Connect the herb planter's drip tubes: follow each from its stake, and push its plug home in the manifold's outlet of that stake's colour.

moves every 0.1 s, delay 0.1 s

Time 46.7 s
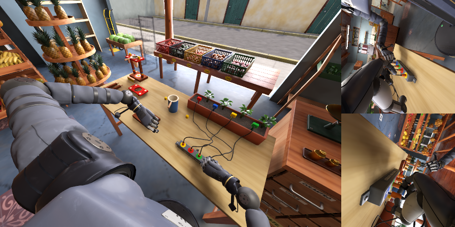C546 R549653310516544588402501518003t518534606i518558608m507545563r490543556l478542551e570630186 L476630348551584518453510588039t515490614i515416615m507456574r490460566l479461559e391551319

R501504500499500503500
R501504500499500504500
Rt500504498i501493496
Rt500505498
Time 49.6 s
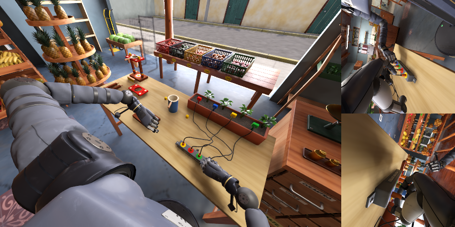C546 R549655310516544588402501518003t519533606i518558608m507545563r490543556l478542551e572630186 L476630348551584518453510588039t515490614i515416615m507456574r490460566l479461559e391551319

Rt501505498
Rt500504498m500500501
R500499500t500503498i500496498
R500499499t500501499i500499499m499500500
R500498497t500499500i500501500m500500499
R498494490t500498500i500502500
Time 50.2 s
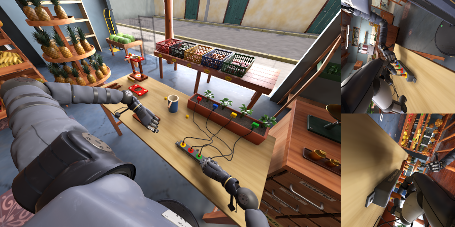C546 R549655310516544588402501518004t519533607i518559608m506545563r490543556l478542551e571629186 L476630348551584518453510588039t515490614i515416615m507456574r490460566l479461559e391551319

R497489483499500500500t500496500i500503500e496498485
R497486481495501502500t500494501i500507500m500500502r500499501l500499501 L500500499
R499483482489503505500t498488500i498514500m500499506r500499502l500500503
R500477481484505508500t496484505i497520505m500499509r500498506l501498505
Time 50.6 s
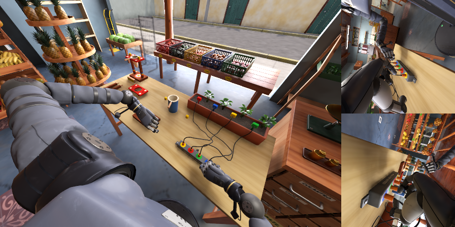C546 R548649302516551584402499520015t519526607i518566608m507544565r490542557l478541552e570629181 L476630348551584518453510588039t515490614i515416615m507456574r490460566l479461559e391551320

R502473479480506510500t495485507i497517507m500499507r500499504l500499503
R505472478477507511500t497491505m499500506r500499506l501498505e501502510
R507473477476507511500t498496503r500499505e506501516
R509475477476507511500l501499503e513499519
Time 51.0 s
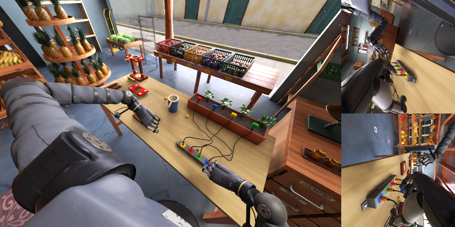C546 R549638291513578561405491531037t514511614i515583615m506543573r490540564l478539558e570629184 L476630348551584518453510588039t515490614i515416615m507456574r490460566l479461559e391551319

R511477478477507511500t500499501m500500501r500500502e517498520
R511480481480506510500t501500500r500500501l500500501e516497519
R509483484483505508500
R506487488487503506500
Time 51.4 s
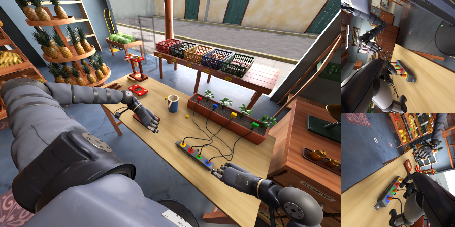C546 R553630282506593537410489542038t515511614i515583615m506543574r490540566l478539559e575628189 L476630348551584518453510588039t515490614i515416615m507456574r490460566l479461559e391551319

R503492492491502504500
R502496496495501502500
hold
hold
